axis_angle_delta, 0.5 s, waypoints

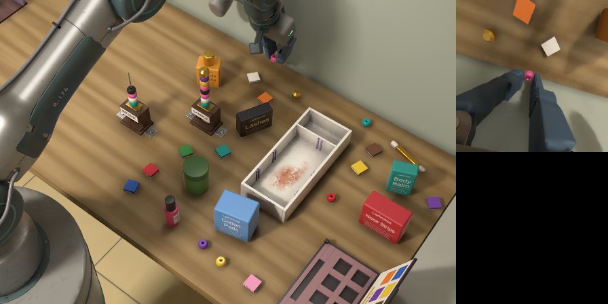R 771 -3 53, 28 2 -96, -9 100 -1, 16. Base. Camera -119 -652 1176, 44 39 -81, 66 -75 0

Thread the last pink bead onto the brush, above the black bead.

position: -4.7 2.0 10.6; rotation: 0.03 0.24 0.97 2.1; gripper: 1.2
base: 0.0 0.0 0.0
